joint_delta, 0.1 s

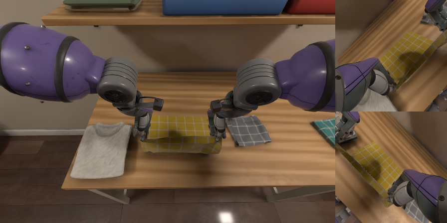R joints 129 53 -119 129 76 -67 67, 367 -154 924, -44 -9 -89, 87 19 -45, 0, tips 13 44 123, 22 49 125, 2 49 127, -12 47 122. L joints 126 38 -115 125 77 -68 78, 372 78 924, -44 9 -89, -87 19 45, 0, tips 15 -40 125, 21 -48 125, 8 -50 126, -13 -47 122. Torso joints 440. Base. Head 0 51. Camera 158 0 1317, 62 0 -78, 0 -100 0

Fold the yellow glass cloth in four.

R494489501467509508478500t505525487i497483492m503489494r500500500 L494495501468507506472500t503471486i498515493m497511495r500500500 B500500500
